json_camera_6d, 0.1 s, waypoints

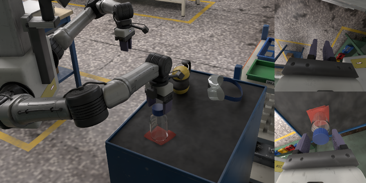R 82 53 1226, 5 84 54, 71 35 -61, 66. L -52 -208 1541, 5 84 54, -48 50 -72, 20. Base. Camera 863, -5 -84 -54
{"right": {"position": [0.082, 0.053, 1.226], "rotation": [0.700, -0.416, 0.580, 0.712, 0.347, -0.610], "gripper": 0.066}, "left": {"position": [-0.052, -0.208, 1.541], "rotation": [0.877, 0.221, -0.427, -0.478, 0.500, -0.722], "gripper": 0.020}, "base": [0.000, 0.000, 0.000]}

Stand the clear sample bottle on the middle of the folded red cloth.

{"right": {"position": [0.063, 0.024, 1.188], "rotation": [0.701, -0.416, 0.580, 0.711, 0.339, -0.617], "gripper": 0.066}, "left": {"position": [-0.052, -0.207, 1.541], "rotation": [0.876, 0.220, -0.429, -0.479, 0.502, -0.720], "gripper": 0.020}, "base": [0.000, 0.000, 0.000]}
